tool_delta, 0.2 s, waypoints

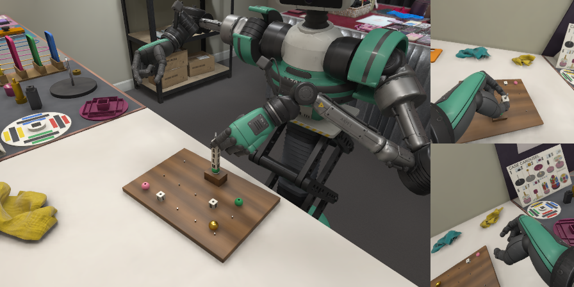R -181 341 798, 5 57 -82, -100 -1 -7, 18, tips 15 24 124, 15 70 125, 7 43 75, -10 40 66, -21 39 60. L 5 420 614, -60 69 40, 56 1 83, 6, tips 15 -31 124, 16 -59 126, 6 -45 62, -10 -43 56, -22 -41 51. Camera 557, 0 57 82, 100 0 0

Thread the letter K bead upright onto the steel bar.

R500500500500500500501t500500500i500500500m500500500r500500500l501500500 L500500500500500500502t500502500i500498500m500500501r500500500l501501501
